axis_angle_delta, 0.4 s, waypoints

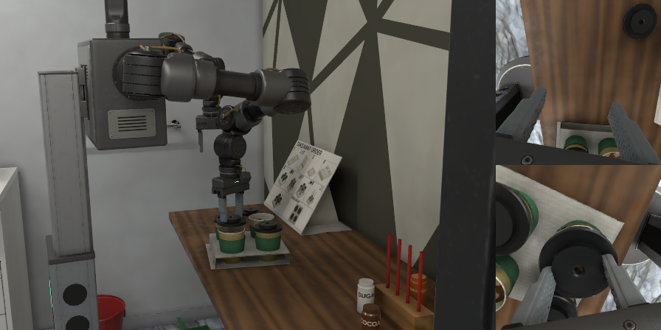R 343 -54 145, 0 0 -100, -91 -41 0, 52. L 414 331 283, 0 0 -100, 93 -36 0, 70. Base. Camera -184 -1546 614, 36 91 -20, 93 -37 -1

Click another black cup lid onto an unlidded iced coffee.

right position: 0.0 0.0 -2.5; rotation: 0.29 -0.77 0.57 0.6; gripper: 4.4
left position: 0.0 -0.1 0.0; rotation: -0.90 0.38 -0.24 0.3
base: 0.0 0.0 0.0
